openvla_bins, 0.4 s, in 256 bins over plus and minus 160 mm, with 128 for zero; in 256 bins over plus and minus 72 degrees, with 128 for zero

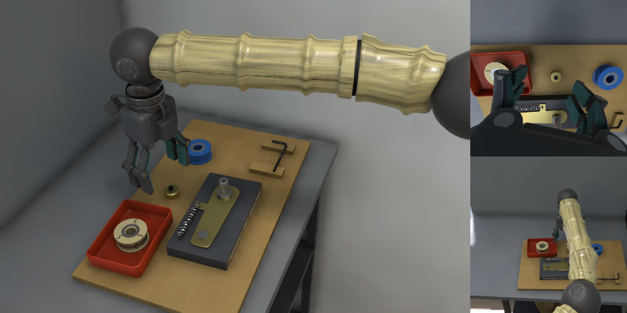R -138 24 868, 5 77 64, 62 -52 59, 82. Camera 660, -5 -77 -64

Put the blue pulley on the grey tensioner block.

162 83 191 130 155 151 187
